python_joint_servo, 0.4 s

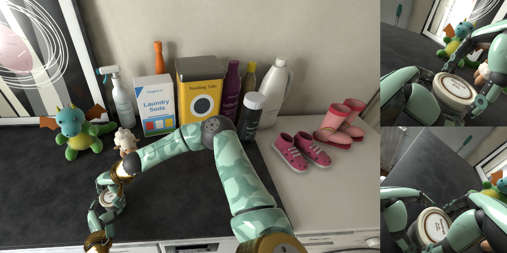R joints 106 39 52 95 69 29 -125, 488 -132 56, 0 8 -100, 94 34 3, 65, tips 13 3 105, 18 82 107, 3 79 105. L joints 80 -10 38 69 -15 52 40, 488 -128 22, 32 -88 -34, -94 -34 0, 56, tips 13 -6 104, 17 -74 105, 3 -75 105. Torso joints 726. Camera 115 -66 601, 49 -56 -67, -75 -67 0
right.servo_j([1.848, 0.681, 0.902, 1.666, 1.199, 0.504, -2.184])
right.gripper.move(0.065)
right.move_thumb(0.013, 0.003, 0.105)
right.move_index(0.018, 0.082, 0.107)
right.move_middle(0.003, 0.079, 0.105)
left.servo_j([1.388, -0.172, 0.668, 1.203, -0.260, 0.902, 0.701])
left.gripper.move(0.056)
left.move_thumb(0.013, -0.006, 0.104)
left.move_index(0.017, -0.074, 0.105)
left.move_middle(0.003, -0.075, 0.105)
torso.move(0.726)

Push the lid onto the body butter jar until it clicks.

right.servo_j([1.821, 0.671, 0.899, 1.646, 1.177, 0.489, -2.171])
right.gripper.move(0.051)
right.move_thumb(0.014, 0.023, 0.104)
right.move_index(0.016, 0.071, 0.108)
right.move_middle(0.004, 0.071, 0.105)
left.servo_j([1.387, -0.172, 0.668, 1.197, -0.261, 0.896, 0.703])
left.gripper.move(0.041)
left.move_thumb(0.014, -0.028, 0.101)
left.move_index(0.018, -0.059, 0.104)
left.move_middle(0.004, -0.066, 0.104)
